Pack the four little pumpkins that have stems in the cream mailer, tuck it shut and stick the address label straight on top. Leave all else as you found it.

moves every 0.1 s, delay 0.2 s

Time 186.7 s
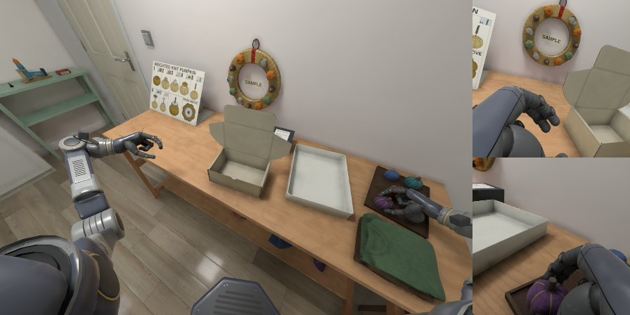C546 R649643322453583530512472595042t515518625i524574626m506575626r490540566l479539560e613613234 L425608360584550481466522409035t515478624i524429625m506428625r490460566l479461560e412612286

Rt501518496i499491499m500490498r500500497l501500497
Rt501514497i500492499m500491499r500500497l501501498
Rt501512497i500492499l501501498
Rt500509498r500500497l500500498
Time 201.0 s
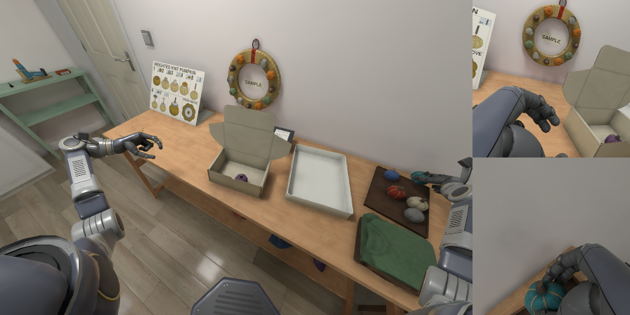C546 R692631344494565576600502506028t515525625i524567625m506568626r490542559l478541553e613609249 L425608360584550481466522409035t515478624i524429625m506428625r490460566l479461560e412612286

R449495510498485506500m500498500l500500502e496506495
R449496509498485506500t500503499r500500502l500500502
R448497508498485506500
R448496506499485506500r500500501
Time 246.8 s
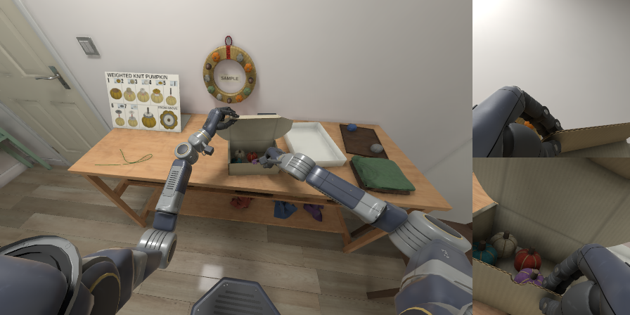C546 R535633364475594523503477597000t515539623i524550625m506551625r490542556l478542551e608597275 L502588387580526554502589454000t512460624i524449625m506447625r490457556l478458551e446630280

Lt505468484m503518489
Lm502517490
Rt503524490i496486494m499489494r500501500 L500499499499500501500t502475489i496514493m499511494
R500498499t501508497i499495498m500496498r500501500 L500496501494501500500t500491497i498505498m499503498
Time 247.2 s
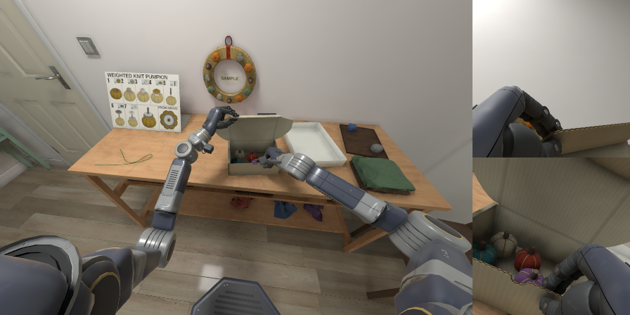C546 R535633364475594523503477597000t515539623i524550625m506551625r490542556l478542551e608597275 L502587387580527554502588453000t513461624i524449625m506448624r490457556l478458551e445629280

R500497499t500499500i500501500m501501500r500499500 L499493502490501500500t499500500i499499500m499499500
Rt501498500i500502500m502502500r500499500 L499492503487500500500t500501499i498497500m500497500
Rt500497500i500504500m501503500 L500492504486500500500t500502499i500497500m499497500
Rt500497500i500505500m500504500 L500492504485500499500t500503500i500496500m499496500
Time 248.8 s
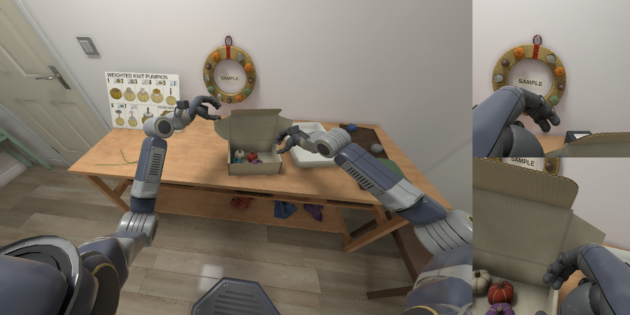C546 R550611371454586522513482598035t515522624i524572625m506571625r490540566l478539559e615588272 L484583389579550535514540410035t515478624i524429625m506428626r490459564l479461559e432620290

R533478522498503517500 L481512506486493498500r500501501
R531480527498504516500 L481512506486493498500
R528481532497504515500e488492521 L481511506486493497500
R524483533498503513500e485488525 L483510505487494497500
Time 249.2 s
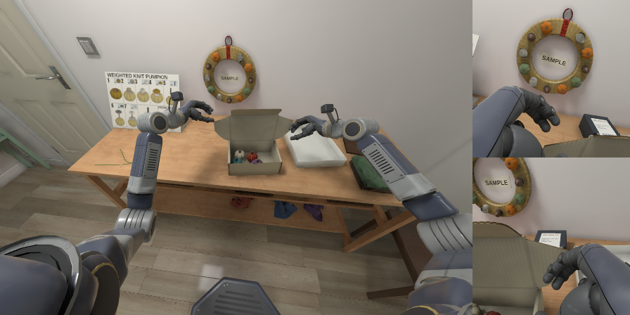C546 R564601381435572522522491597035t515522624i524572625m506571625r490540566l478539559e615588271 L476588392578555531525519405035t515478624i524429625m506428626r490460566l479461559e431618292

R521485529499502511500 L486508504489495498500
R516490521499502508500 L492504502
R510493514499502505500 L498501499498499500500
R505496506 L500499498
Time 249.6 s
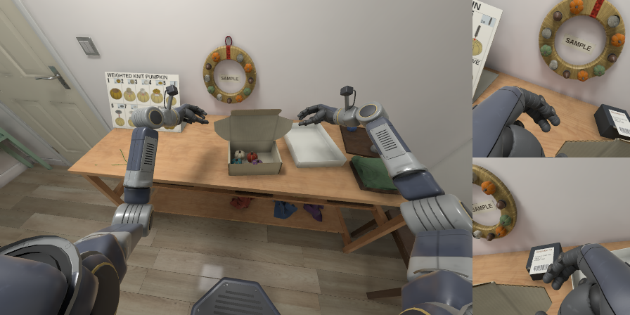C546 R574595394423560522526498596035t515522624i524572625m506571625r490540566l478539559e610585280 L469593394577557528534500406035t515478624i524429625m506428626r490460566l479461559e430615294

hold
hold
hold
R496504502t500503500i500497500m500497500 L505504504t500497500i500503500m500504500
R491509505i500499500m500498500 L511509508t501494499i499503500m500503499r500500499
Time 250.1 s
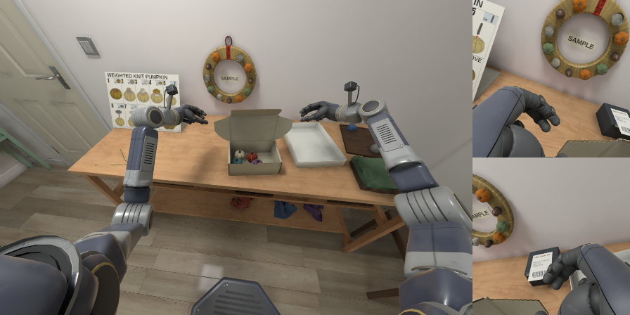C546 R576593397421558522527500596035t515522624i524572625m506571625r490540566l478539559e607583284 L469593394577557528534500406035t515478624i524429625m506428626r490460566l479461559e429615294

R487512506500501501500t501514498i499494499m500494498r500500498l501500498 L516512509501501500500t500497500m500503500r500499500
R484513505t500501500i500499500m500499500r500500501l501500500 L519514509t501494499i499503499m500503499r500500499
R483513503t501510498i499494499m500494499r500500499l501500499 L519513506t500501500i500501500m500499500r500500501
R482511501t500495502i501501501m500502502r500500501l500500501 L518511502m500499500
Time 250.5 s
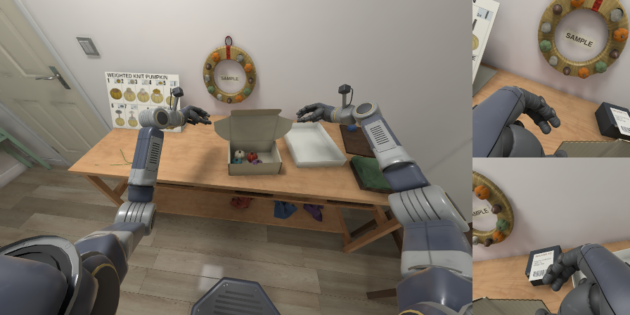C546 R573597400421557523528500596027t515527624i523569625m506568625r490540565l478539559e605584285 L473597397577557527533500406028t515474624i523431625m506431625r490460566l479461559e431615295

R483509499t500496501m500502501 L516509500
R485508498 L515508499
R491504498i500501500 L509504499
Rt500499500 L503501499
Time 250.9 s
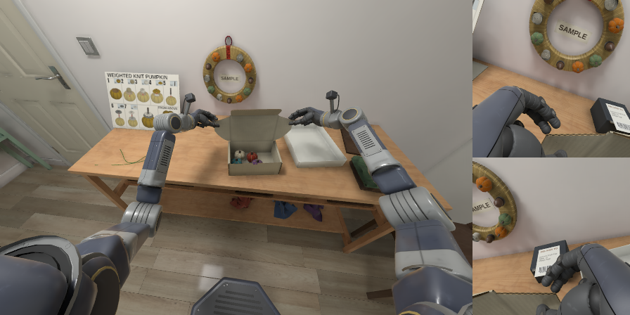C546 R566602401421557523528500596024t515528624i524567625m506567625r490540566l479539559e602587286 L481602399577557527533500406028t515474624i523432625m506431625r490460566l479461559e435617295

R499499499
hold
hold
L499499499
hold
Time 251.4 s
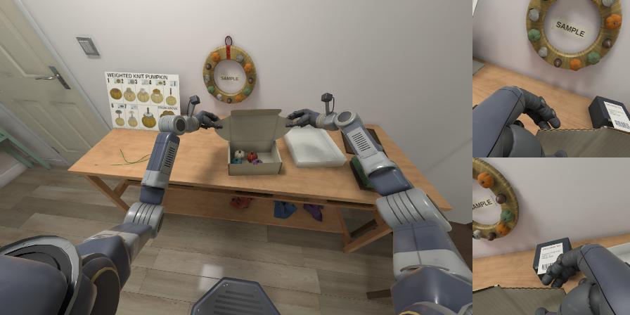C546 R563603401421557523528500596028t515526624i524568625m506569625r490540566l479539559e602588286 L484603399577557527533500406028t515475624i523432625m506431625r490460566l479461559e436617295

R500499498 L498499499
hold
hold
R499499498 L500499499
hold
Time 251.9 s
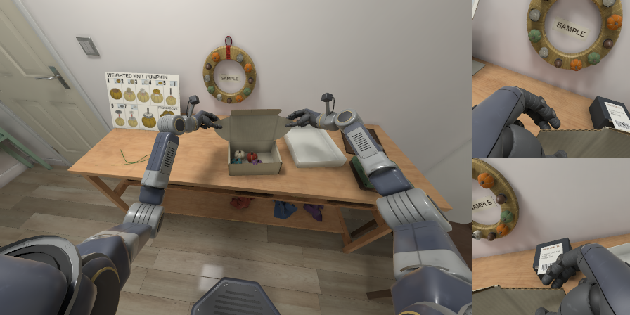C546 R563603401421557523528500596028t515526624i524568625m506569625r490540566l479539559e602588286 L483603399577557528533500406028t515475624i523432625m506431625r490460566l479461559e436617295

Rt500504500i500495500m500495500 Lt500496500i500505500m500505500
hold
Rt500504500i500495500m500495500 Li500505500m500505500
Rt500504500i500495500m500495500 Lt500497500i500505500m500505500
Ri500495500m500495500 Lt500497500i500505500m500505500
Rt500503500i500495500m500494500 Lt500497500i500505500m500505500
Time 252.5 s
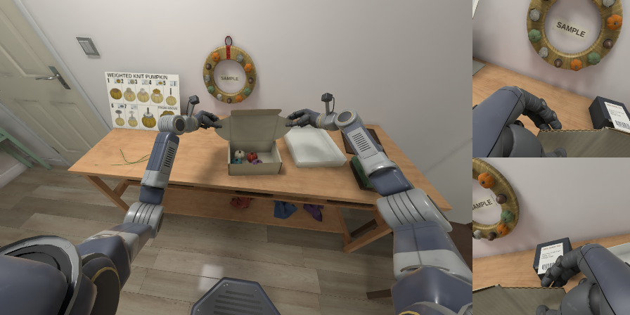C546 R563603401421557523528500596019t515529624i524564625m506564625r490540566l479539559e602588286 L483603399577557528533500406020t515471624i523437625m506436625r490460566l479461559e436617295

Rt500504500i500495500m500494500 Lt500497500i500505500m500505500
Rt500504500i500495500m500494500 Lt500497500i500505500m500505500
Rt500504500i500494500m500499499 Lt500496500i500506500m500505500
Rt500504500i500494500 Li500505500m500505500
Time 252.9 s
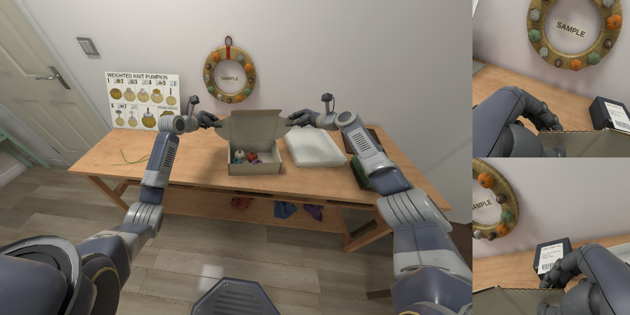C546 R563603401421557523528500596009t515533624i524558626m506557626r490540566l479539559e602588286 L483603399577557528533500406011t515468624i524443626m506442625r490460566l479461559e436617295

Rt500504500 Lt500496501m500505500
Lt500496500m500500499
Rt500506498i498496498m500496499r500500499 Lt500497499i500503499m500503498
Rt501512495i497492496m499493497r500500497l500500498 Lt501491496i499506497m500506496r500500498l500500498
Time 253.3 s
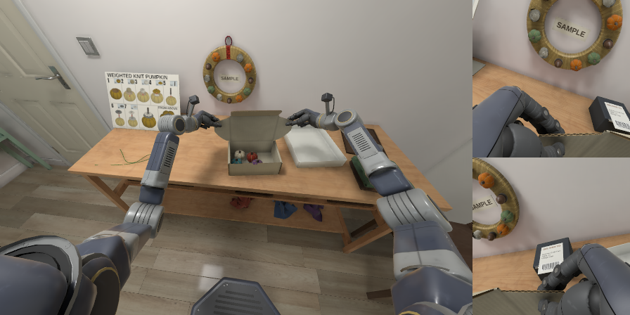C546 R563603401421557523528500596002t515537624i524552626m507557625r490540566l479539559e602588286 L483603399577557528533500406002t515465625i524449626m506446626r490460566l479461559e436617295

Rt502517493i497490496m499491496 Lt502485493i497509496m499510495r500500497
Ri498491496r500500497l501500497 Lt502483493r500500497l501500497
Rr500500497 Lm499509496r500500497
Ri498491496r500500497l501501498 Li498508497r500500497l501499498
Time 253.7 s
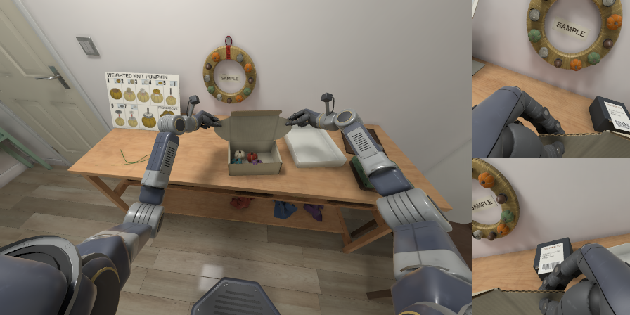C546 R563603401421557523528500596000t515539624i523551625m506555625r490540564l479539558e602588286 L483603399577557527533500406000t515463624i524451625m507447625r490460565l479461558e436617295

Rr500500497l500500498 Lr500500497l500500498
Lr500500497l500500498
Rr500501497l500500498
R500499496500503499500e506498497 L500499496499497500500r500499497l500499498e498500500
R500499492500509499500e513499489 L501499492499492500500
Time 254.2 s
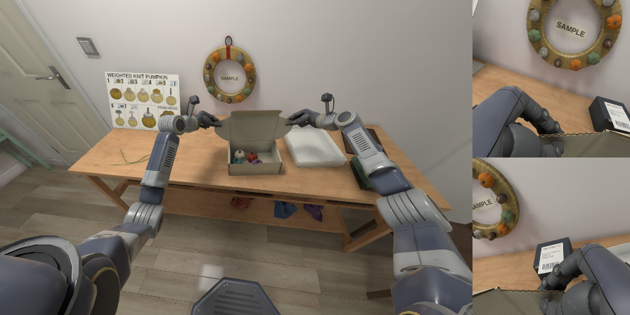C546 R563603401421557523528500596000t515539624i525550625m506554624r490540560l479540554e602588286 L483603399577557527533500406000t515463623i523451625m507448625r490460560l479460554e436617295

R499499488500514500500r499501498l500501498e518499484 L503500488500487500500
R497500485500516500500 L505500485500484501500r499499498l500499498
R494500484500517500500 L507500484500483500500
R491501484500517501500m499491496r500502499l500501499 L509500485500482500500
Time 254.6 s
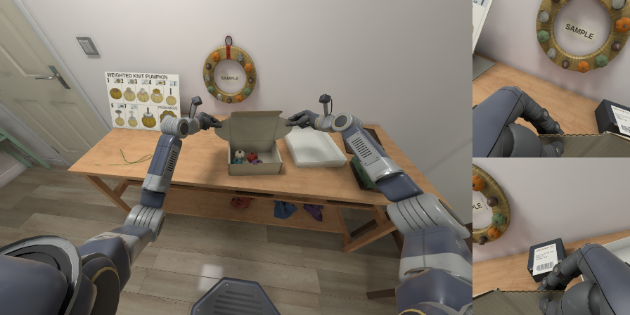C546 R563603398425558532540500592000t515539624i525550625m506555625r490541557l479540552e607588281 L484603397574557536544500410000t515463623i523451625m507448625r490459558l479460552e437620292

R487501485500517501500 L512501486500482500500t504484494r500498499
R484501486500518501500 L515501487500483500500t505485495m498511494
R481500487501518501500e485518506 L519501488501483499500
R477500488501518502500t505513495i496489495m500490495e481516510 L522501489501483499500
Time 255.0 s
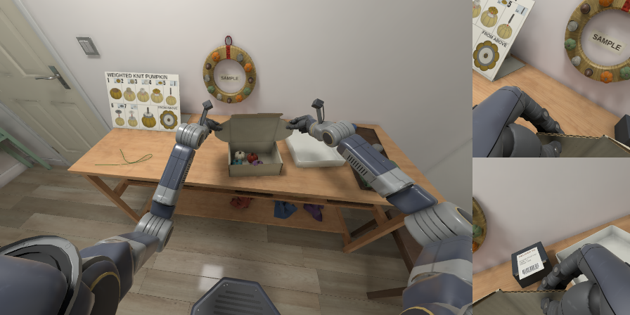C546 R562603393436558551562500578000t513541623i525550625m506556625r490543556l478542551e612588276 L485603392561558555566500425000t513461623i523451625m507446626r490458556l478459551e444624289

R475501490502517502500t504514495i495487495m500492496 L526502490501484499500i498511496
R471502493502515502500 L529503493502485498500t505486495i497512495m501508496
R474505491503511503500i496486495m500496498 L527506492503489498500
R481512485503507503500e487517500 L519511486504493498500t501484494i496513495m501504498
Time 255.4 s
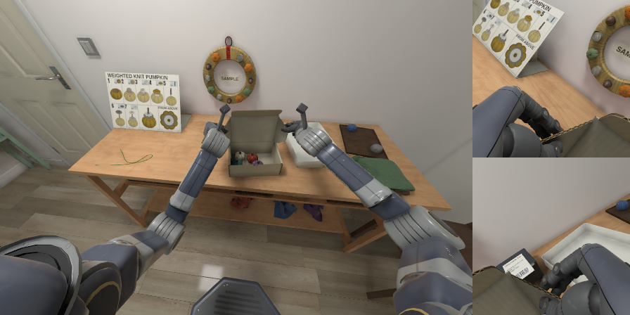C546 R555604389452555568581499559000t516540624i525554626m506552624r490543556l478542551e605596279 L492603388545555570584500445000t515462623i524447626m505449624r490457556l478459551e452624289

R486518480503504503500e494519491 L514516480504497498500
R490521479504502503500t498515494e496522484 L511520479504500498500
R492524481505502503500e495525481 L507524481505504497500t498485495i496516494m499508496
R494528482506504503500e492527479 L503527483506507496500
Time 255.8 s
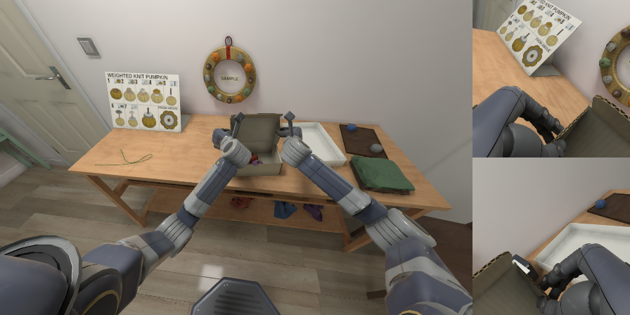C546 R551606384461549578589499545001t519539624i526557628m506553624r490543556l478542551e599603279 L497606383535549580591501459001t519462624i525444627m507447625r490457556l478459551e457626287

R495530484506507504500e487527480 L501530485507508496500
R497531487507509504500t497515494i494482493m499496498e481528481 L500531488507508496500
R498530489506510503500e476528481 L500529489506508496500
R499526491505509502500e474525482 L500526491505507497500
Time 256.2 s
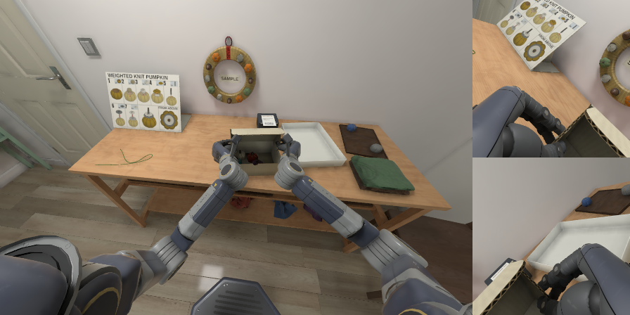C546 R551615376467538586593500536000t518539624i526556627m506553624r490543556l478542551e596615270 L497615376541538583590500456002t517463624i526446627m507448625r490457556l478459551e452634272

R500520494503506501500e480517487 L500518494503505498500t501482493i494515494m499507497
R499512497501503500500i495483493e490508494 L500510497501504499500
Re496502500
L501502499
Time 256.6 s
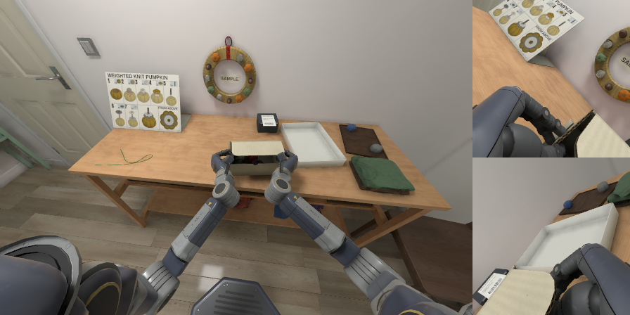C546 R551624372477528593597500524000t515540624i525554627m506553624r490543556l478542551e587625262 L496624372548529583586500450003t515466625i525447627m507448625r490457556l478459551e450637259

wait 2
L501501499t501490497i499507497m499503498
Lt500501500i500501500m500501500
L501500499t500502500i500499500m500498500
Lt500503500i499498500m500497500
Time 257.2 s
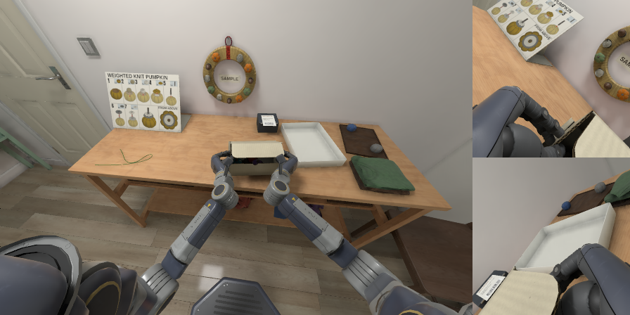C546 R552624372478527594597500523000t515539624i525553626m506553624r490543556l478542551e586625262 L496625371549529582586501449004t515466624i523447626m507448625r490457556l478459551e449637257

Lt500503500i500495501m500496500
L500500499t500507500i501486500m500490500r500501502l500501501
L496498493t500515499i500478497m500483500r500503503l500502505
R498503500 L491495487t500520500i499471494m500481500r500502506
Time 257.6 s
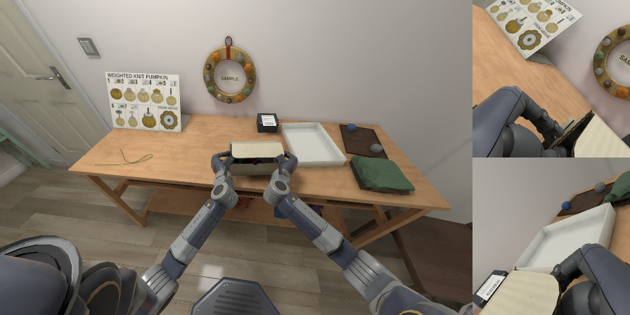C546 R552624372478528594597500523000t515539624i525553626m506553624r490543556l478542551e586625262 L496625371550529582585500448011t515470625i523444627m507444625r490457556l478459551e449637257

L485492480t500524500i499477498m500478501r500501504
L482490479498501500500t500524500i500480500m500475500l501500502
Rt501515494i495484493m501497499 L479492491494506499500t500522498i501483502m499474499r500500502l501500502
L478495507491510497500t500512498i501489501m499482499
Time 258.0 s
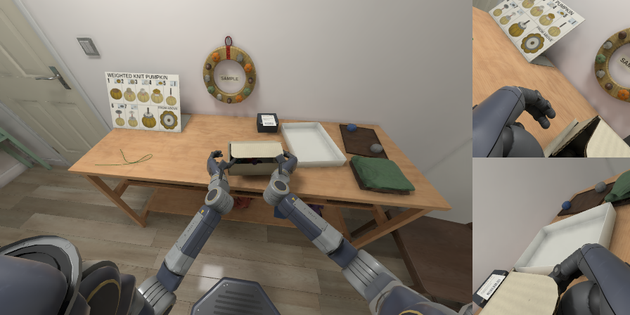C546 R551624372478528594597500523000t515539624i524553626m506553624r490543556l478542551e586625262 L492623365551530581585500447063t515494625i523413624m507419626r490459561l478461556e449638250

L479497518490512497500t500504500r500500502l500500502
L482498522489514497500i500497500r500500502l500500502
L485499523489514497500r500500502
L488499522489514497500r500500502
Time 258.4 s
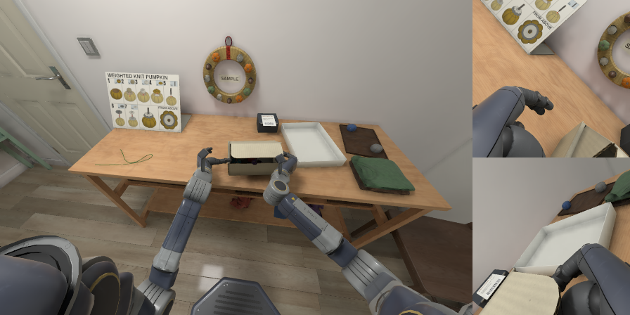C546 R551624372478528593597500523000t515539624i520553626m507553624r490543556l478542551e586625262 L483621368563538568576489436096t515510623i524399625m506397625r490459563l478461558e449638250

L491499521488514497500
L493499520488513497500e479486541
L497499519489513497500
L499499519489513497500
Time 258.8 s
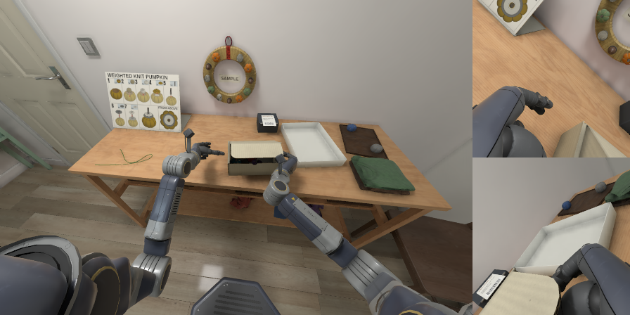C546 R551624372478528593597500523000t515539624i520553626m507553624r490543556l478542551e586625262 L479621378577544546561474425096t515509624i523397625m506397625r490459565l478461559e444635266

L502500519489513497500
L505501520488513497500
Rt500515494m499498499 L508502521488513497500
L511503521489513497500
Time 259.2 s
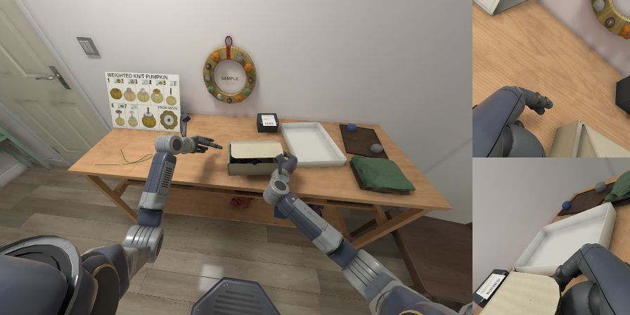C546 R551624372478528593597500523000t515539624i520552626m507553624r490543556l478542551e586625262 L480622385586547522544458420096t515509624i523397625m506397625r490459566l478461559e436627282

L514504522489513497500
L516505522489512498500
L519506520490511498500
L522506517491510498500
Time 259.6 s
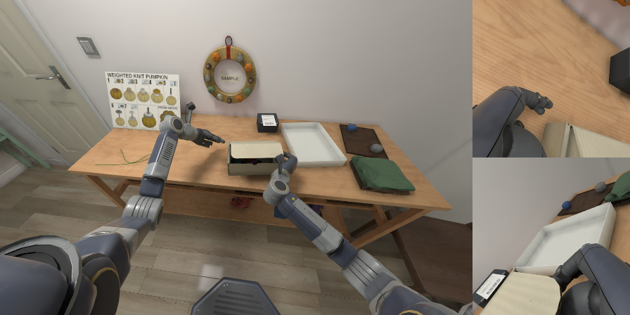C546 R551624372478528593597500523000t514539624i519552626m506553624r490543556l478542551e586625262 L485623394590544496525443422096t515509624i523397625m506397625r490459566l478461559e436614299

Rt499515495m500497499 L525504510493506499500
L528502503495502499500
L522501495497500500500
L512500488
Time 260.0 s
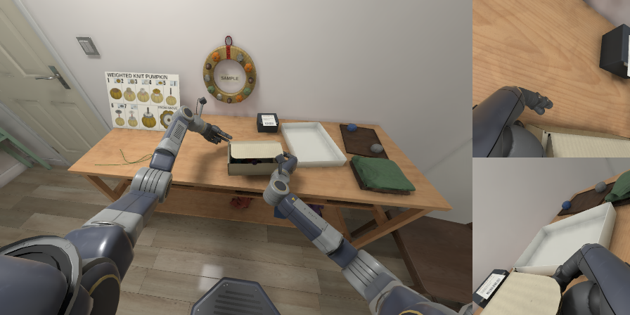C546 R551624372478528593597500523000t514539624i519552626m506553624r490543556l478542551e586625261 L496625400589540479514433427096t515509624i523397625m506397625r490459566l478461559e443597312

L504500489
hold
hold
hold
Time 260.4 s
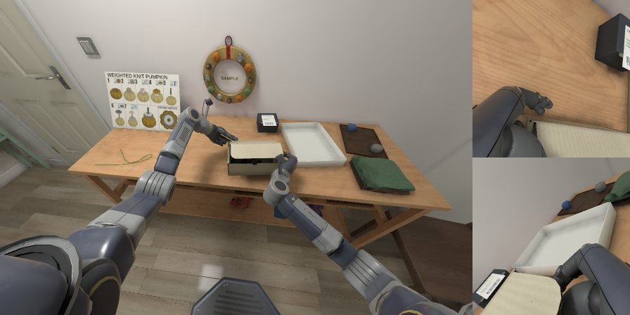C546 R551625372478528593597500523000t514539624i519552626m506553624r490543556l478542551e586625262 L501625397589540479514432428096t515509624i523397625m506397625r490459566l478461559e445600311

Rt499514495i501486494 L498499496
R500500499t499506498i501493498m500499500 L497499493
Rt500499500i499500500m500501500 L497500494501500500500
Rt500499500i496502500m500502500
Rt500498500i498503500m500503500
